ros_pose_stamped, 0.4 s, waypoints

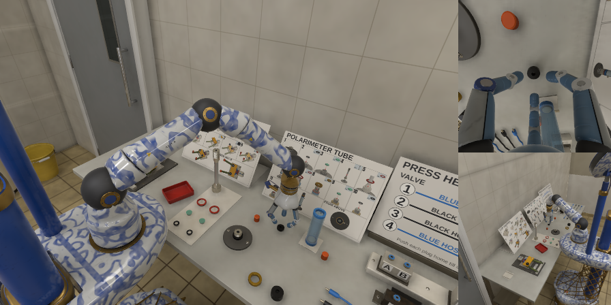R 511 -332 857, 0 0 -100, 77 -64 0, 44, tips 0 -30 146, 26 15 146, -26 15 146. Base. Camera -167 -576 1631, 66 49 -57, 61 -79 2
pose: {position: {x: 0.5113, y: -0.3319, z: 0.8567}, orientation: {x: 0.906, y: 0.423, z: -0.002, w: 0.002}}
gripper: {position: 0.0440}
thumb: {thumb_x: 0.0000, thumb_y: -0.0298, thumb_z: 0.1464}
index: {index_x: 0.0261, index_y: 0.0152, index_z: 0.1463}
middle: {middle_x: -0.0261, middle_y: 0.0145, middle_z: 0.1464}
base: {forward: 0.0000, left: 0.0000, turn_left: 0.000}

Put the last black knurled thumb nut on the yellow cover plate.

pose: {position: {x: 0.5095, y: -0.3304, z: 0.8192}, orientation: {x: 0.906, y: 0.422, z: -0.002, w: 0.001}}
gripper: {position: 0.0436}
thumb: {thumb_x: 0.0000, thumb_y: -0.0299, thumb_z: 0.1464}
index: {index_x: 0.0254, index_y: 0.0144, index_z: 0.1462}
middle: {middle_x: -0.0262, middle_y: 0.0145, middle_z: 0.1463}
base: {forward: 0.0000, left: -0.0002, turn_left: 0.000}
